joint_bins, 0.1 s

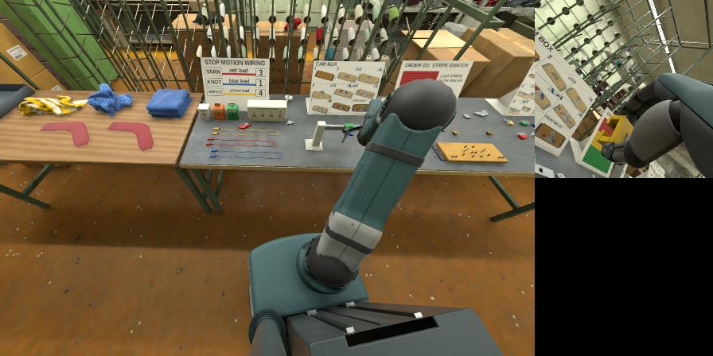R joints 37 32 110 -49 -7, 615 -406 257, 56 -52 -65, 58 -31 75, 34, tips 15 21 124, 21 69 125, 4 71 125. Torso joints 619. Base. Camera 9 162 758, 55 -9 -83, -16 -99 0

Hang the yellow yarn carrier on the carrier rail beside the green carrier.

129 139 124 111 132 51 128 128 128 128 128 128 128 128 128 128 128 128 128
